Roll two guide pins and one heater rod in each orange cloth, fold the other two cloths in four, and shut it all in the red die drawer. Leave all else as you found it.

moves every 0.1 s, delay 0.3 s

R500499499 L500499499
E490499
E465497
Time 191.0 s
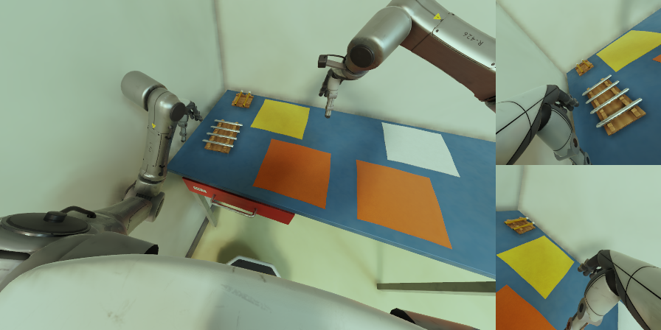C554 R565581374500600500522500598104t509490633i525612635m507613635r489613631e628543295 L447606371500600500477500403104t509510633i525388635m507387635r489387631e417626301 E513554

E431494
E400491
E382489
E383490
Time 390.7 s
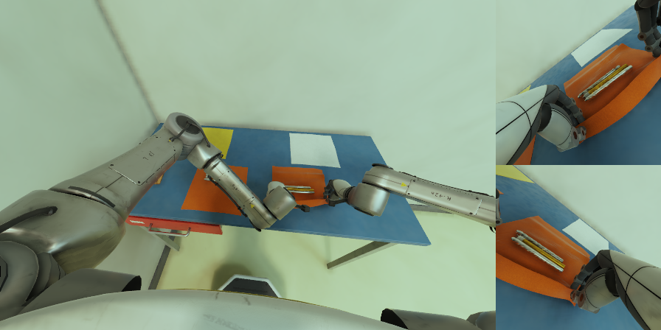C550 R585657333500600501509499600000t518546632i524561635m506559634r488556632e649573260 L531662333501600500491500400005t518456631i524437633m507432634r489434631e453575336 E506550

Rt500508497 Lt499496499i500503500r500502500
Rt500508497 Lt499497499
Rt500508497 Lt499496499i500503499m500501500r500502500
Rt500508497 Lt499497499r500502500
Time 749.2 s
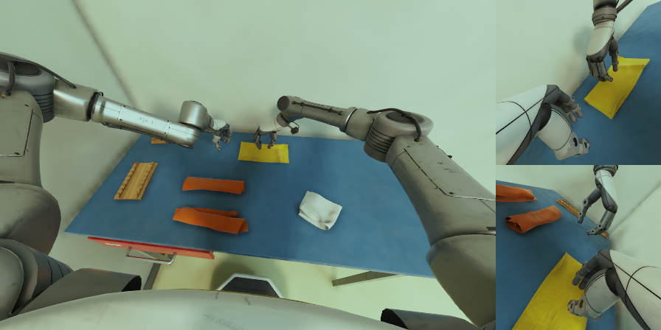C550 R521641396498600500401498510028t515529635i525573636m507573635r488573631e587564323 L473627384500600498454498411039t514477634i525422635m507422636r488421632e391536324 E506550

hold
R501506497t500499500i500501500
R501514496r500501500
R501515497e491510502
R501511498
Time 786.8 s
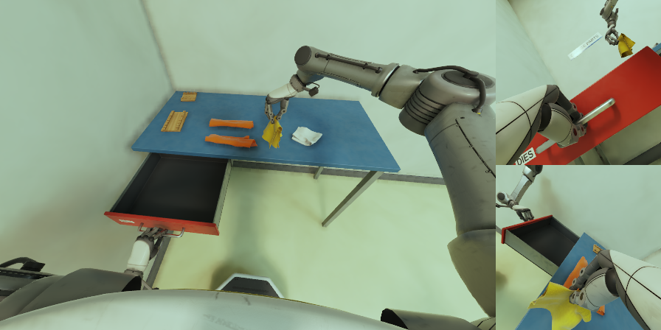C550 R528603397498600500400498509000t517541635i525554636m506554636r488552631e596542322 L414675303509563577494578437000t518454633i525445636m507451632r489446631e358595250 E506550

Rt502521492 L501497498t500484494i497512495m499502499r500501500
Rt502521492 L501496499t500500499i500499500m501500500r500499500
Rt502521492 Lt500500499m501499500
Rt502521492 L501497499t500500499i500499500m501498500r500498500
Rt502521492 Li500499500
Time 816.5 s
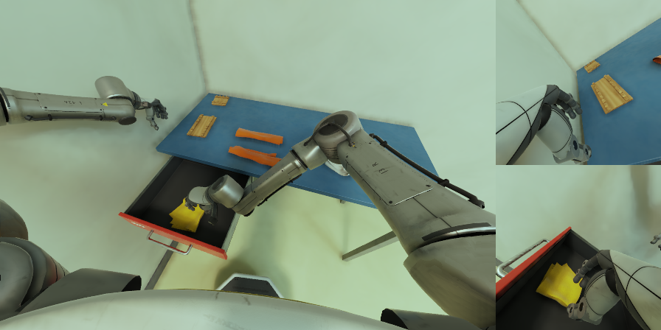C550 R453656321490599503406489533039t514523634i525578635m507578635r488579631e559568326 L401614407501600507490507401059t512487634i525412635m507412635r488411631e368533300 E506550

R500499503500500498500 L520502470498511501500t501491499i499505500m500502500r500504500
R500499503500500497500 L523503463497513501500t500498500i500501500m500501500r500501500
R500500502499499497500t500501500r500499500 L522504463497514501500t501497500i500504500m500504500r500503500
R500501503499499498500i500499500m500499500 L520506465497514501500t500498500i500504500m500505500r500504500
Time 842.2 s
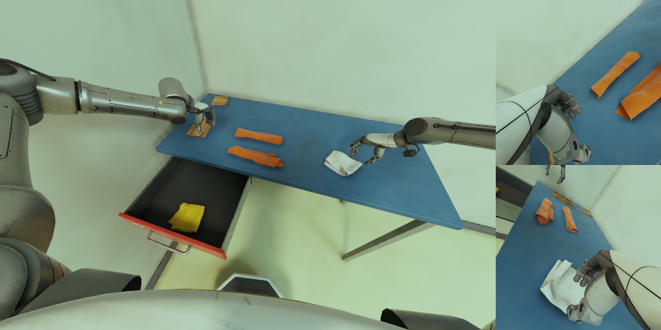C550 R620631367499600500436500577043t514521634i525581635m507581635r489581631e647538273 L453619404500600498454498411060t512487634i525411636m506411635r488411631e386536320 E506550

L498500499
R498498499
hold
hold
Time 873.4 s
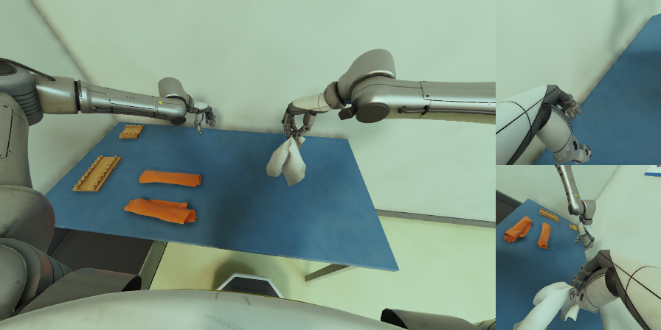C550 R536586351497600503415496552000t518545633i526560635m507561635r489555632e635531291 L453619404500600498454498411060t512487634i525411636m506411635r488411631e386536320 E506550

R489509484499483498500t501513495e491504512
R492511487499484498500t501513495e491507512
R496512495500488499500t501513495e492507510
R499512502500494500500t501513495e494509508
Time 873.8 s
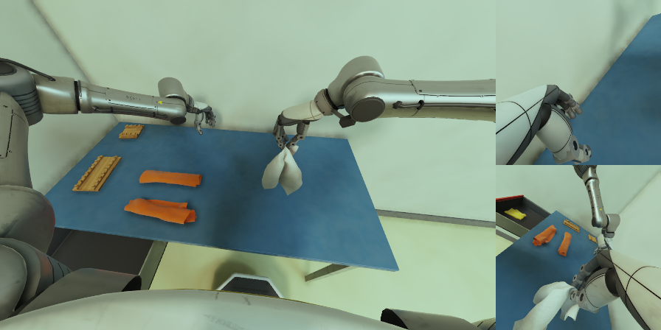C550 R530589343498600501404498528000t518545633i526560635m507561635r489555632e632531294 L453619404500600498454498411060t512487634i525411636m506411635r488411631e386536320 E506550

R502512509t501513495
R503514513t501513495
R504514516t501513495
R504514517t501513495
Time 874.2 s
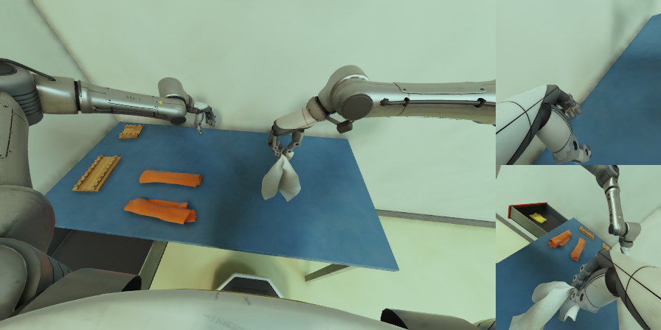C550 R528595341500600500401500511000t518545633i526560635m507561635r489555632e630533298 L453619404500600498454498411060t512487634i525411636m506411635r488411631e386536320 E506550

R503513516t501513495
R503513514t501513495
R503513514t501513495
R503512514t501513495
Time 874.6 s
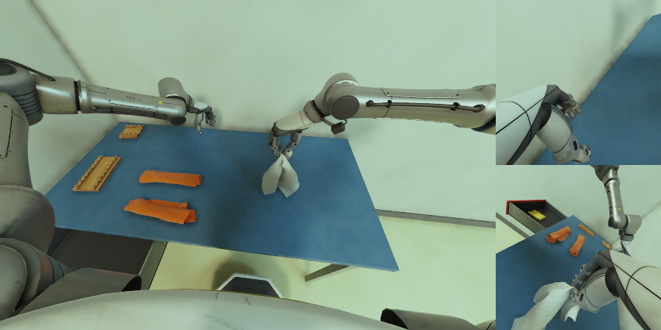C550 R529601348500600500401500511000t518545633i526560635m507561635r489555632e628538300 L453619404500600498454498411060t512487634i525411636m506411635r488411631e386536320 E506550

R503512514t501513495
R503512514t501513495
R502509510t501513495
R501503504t501513495
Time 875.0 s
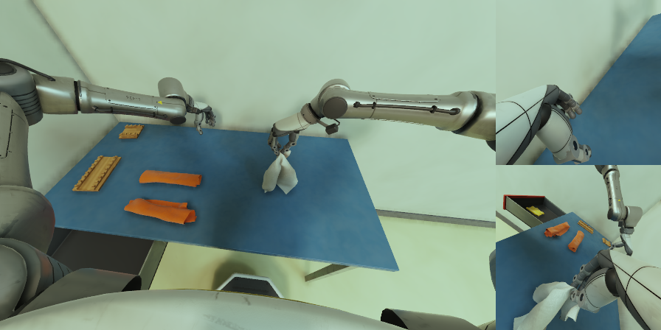C550 R531607355500600500401500511000t518545633i526560635m507561635r489555632e626542303 L453619404500600498454498411060t512487634i525411636m506411635r488411631e386536320 E506550

Rt501513495
Rt501513495
Rt501513495
Rt501513495
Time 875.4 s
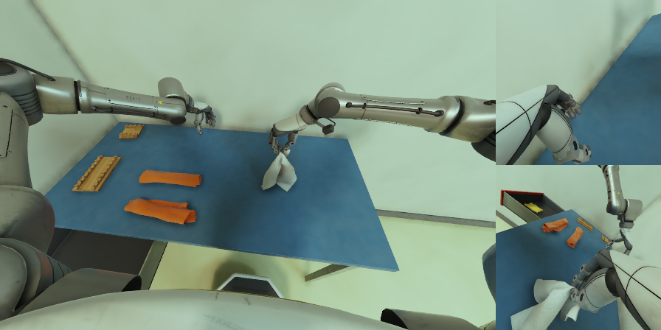C550 R531611359500600500401500511000t518545633i526560635m507561635r489555632e624545304 L453619404500600498454498411060t512487634i525411636m506411635r488411631e386536320 E506550

Rt501513495
R501499499t501513495
Rt501513495
Rt501513495
R500499499t501513495
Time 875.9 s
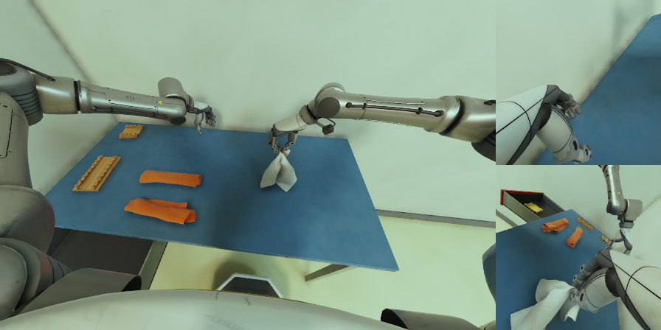C550 R531611359500600500401500511000t518545633i526560635m507561635r489555632e624545304 L453619404500600498454498411060t512487634i525411636m506411635r488411631e386536320 E506550

Rt501513495
Rt501513495
R500500499t501513495
R501504505t501513495
R503509511t501513495e492504507
R503512514t501513495e491506508
R503512515t501513495e490511508
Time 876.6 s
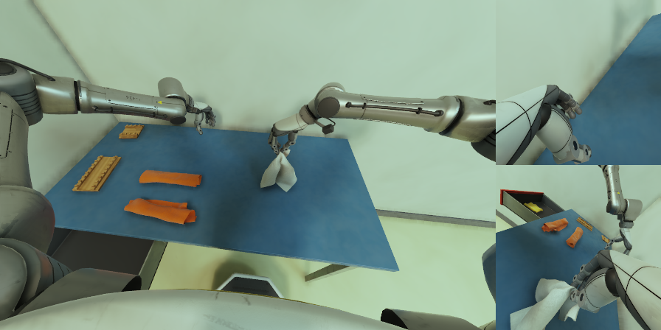C550 R531611360500600500401500511000t518545633i526560635m507561635r489555632e624545304 L453619404500600498454498411060t512487634i525411636m506411635r488411631e386536320 E506550

R502512515t501513495
R503511514t501513495
R503511514t501513495
R503512515t501513495
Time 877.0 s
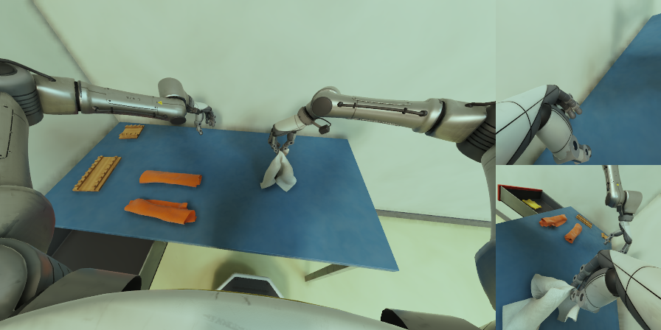C550 R532617366499600500401500511000t518545633i526560635m507561635r489555632e621548307 L453620404500600498454498411060t512487634i525411636m506411635r488411631e386536320 E506550

R503512515t501513495
R503512515t501513495
R503512516t501513495
R503512516t501513495
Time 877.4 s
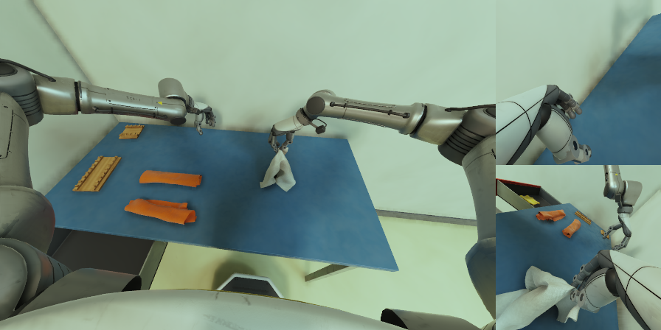C550 R533622373499600500401499511000t518545633i526560635m507561635r489555632e617553309 L453620404500600498454498411060t512487634i525411636m506411635r488411631e386536320 E506550

R503512515t501513495
R503511514t501513495
R502510514t501513495
R503510514t501513495e484507508
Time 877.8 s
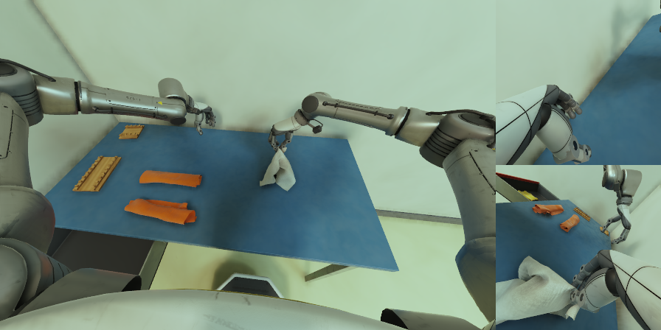C550 R535629381499600500401500511000t518545633i526560635m507561635r489555632e612559313 L453620404500600498454498411060t512487634i525411636m506411635r488411631e386536320 E506550

R503510514t501513495
R503508514t501513495
R503508513t501513495
R502508513t501513495
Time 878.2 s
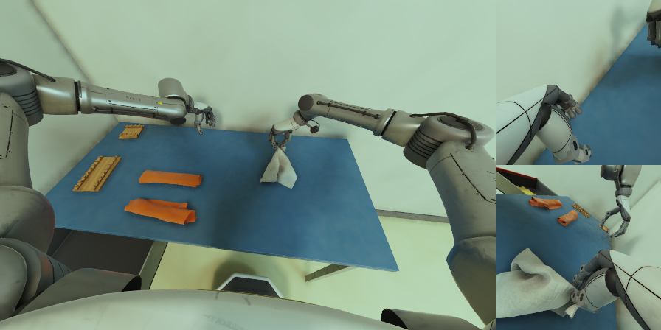C550 R536633387499600500401499511000t518545633i526560635m507561635r489555632e607561315 L453620404500600498454498411060t512487634i525411636m506411635r488411631e386536320 E506550

R503508512t501513495
R503507512t501513495
R502507512t501513495
R502506512t501513495
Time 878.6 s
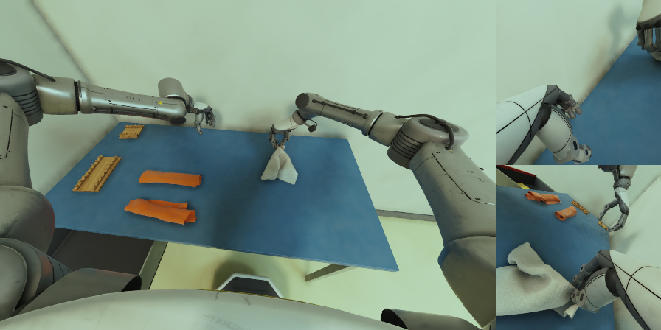C550 R536637394499600500401499511000t518545633i526560635m507561635r489555632e601565317 L453620404500600498454498411060t512487634i525411636m506411635r488411631e386536320 E506550

R503506511t501513495
R502505511t501513495
R502503506t501513495
Rt501513495
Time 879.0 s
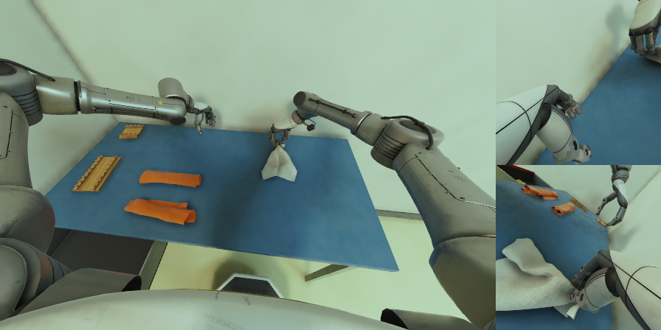C550 R537640399499600500401499511000t518545633i526560635m507561635r489555632e594568320 L453620404500600498454498411060t512487634i525411636m506411635r488411631e386536320 E506550

Rt501513495
Rt501513495
Rt501513495
Rt501513495
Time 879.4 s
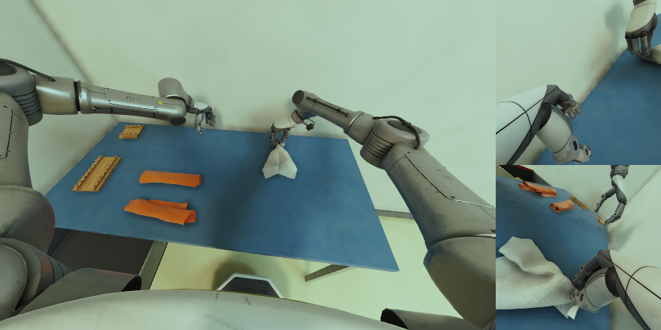C551 R538642402499600500401499511000t518545633i526560635m507561635r489555632e588569321 L453620404500600498454498411060t512487634i525411636m506411635r488411631e386536320 E506550

Rt501513495
R500498497t501513495
Rt501513495
Rt501513495
Rt501513495
Rt501513495
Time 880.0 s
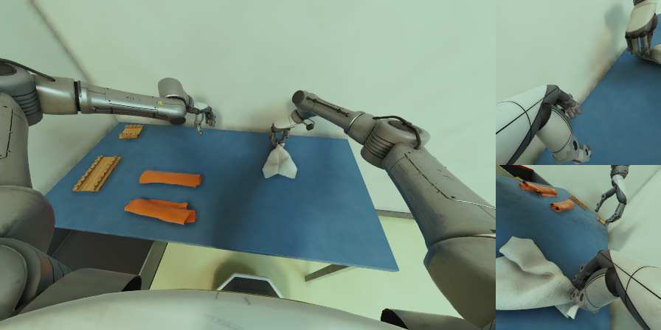C551 R538641402500600500401500511000t518545633i526560635m507561635r489555632e589569321 L453620404500600498454498411060t512487634i525411636m506411635r488411631e386536320 E506550

R501501498t501513495
R501506498t501513495
R501508498t501511496r500501500
R501507498t500504498i498497498m500499499r500505500
R500504497t499496501i499502500m500501500r500508500
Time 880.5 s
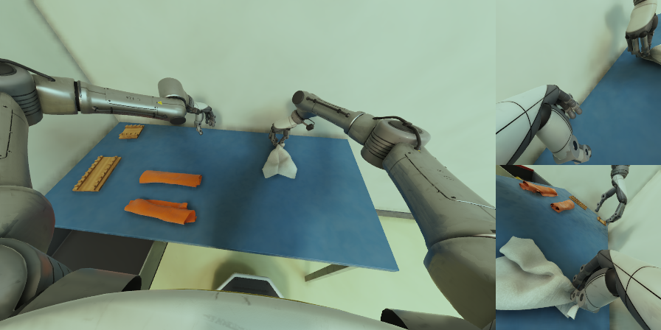C550 R538642402500600500401500511000t518545633i526560635m507561635r489555632e589569321 L453620404500600498454498411060t512487634i525411636m506411635r488411631e386536320 E506550

R500501497t498489501i500507500m500506500r500510499
Rt498486502i500510501m500509501r500510500
Rt498490501i500508501m500507501
Ri500503500m500503500
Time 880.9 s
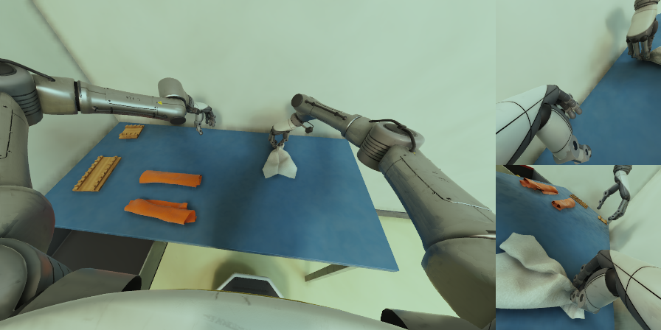C550 R538645402500600500401500511005t517541633i525562635m507563635r489563631e587571321 L453620404500600498454498411060t512487634i525411636m506411635r488411631e386536320 E506550

Rt500499500
Rt500499500i500501500m500501500r500502500
Rt500497500i500504500m500503500r500504500
hold
Ri500502500
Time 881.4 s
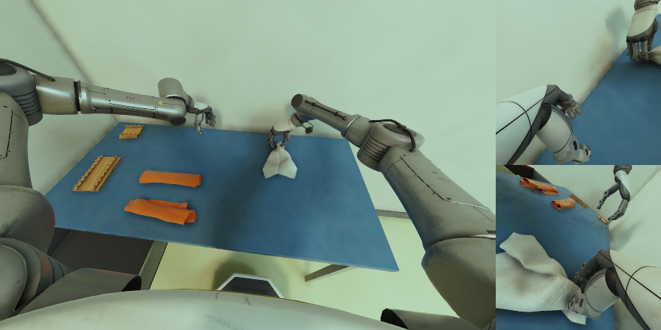C550 R538645402500600500401500511022t515532634i525569635m507569635r489570632e587571321 L453620404500600498454498411060t512487634i525411636m506411635r488411631e386536320 E506550

Rm500501500
hold
Rt500498500i500502500m500503500r500502500
Rt499497500i500503500m500503500r500503500
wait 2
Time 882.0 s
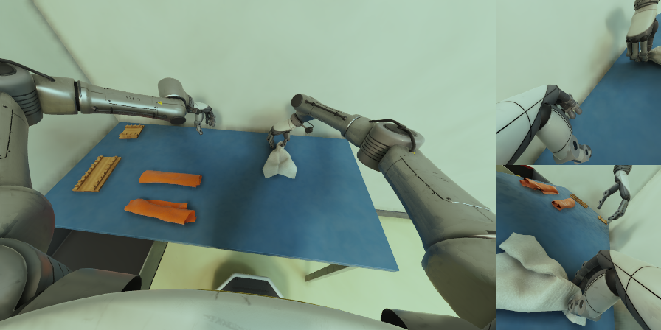C550 R538645402500600500401500511027t515529634i525573636m507572635r489573632e587571321 L453620404500600498454498411060t512487634i525411636m506411635r488411631e386536320 E506550

hold
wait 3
R501490498 L515499488500505501500t500497500i500503500m500503500r500503500
R501482498 L529499478499510501500t501491500i500504500m500502500r500505500
R501479498e501487503 L535499474498512501500t500498500i500501500m500501500r500501500
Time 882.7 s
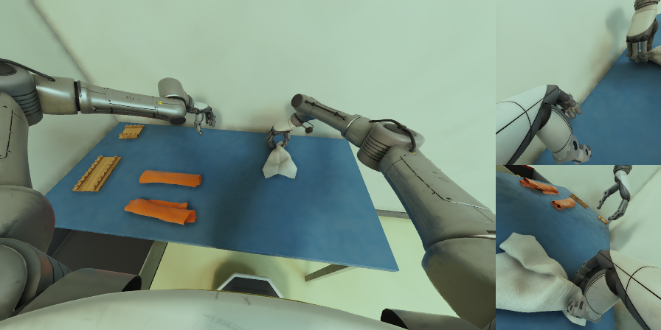C550 R538645402500600500401500511033t515526634i525575636m507575635r489576632e587571321 L453620404500600498454498411060t512487634i525411636m506411635r488411631e386536320 E506550

R501481497 L535499474498512501500t500497500i500502500m500503500r500503500
R501482498 L534500475498512502500t500498500i500505500m500505500r500505500
R501483497i500499500 L532501476499512502500t501496500e517496511
R504484494500502499500 L531501477499512501500i500505500m500505500r500505500
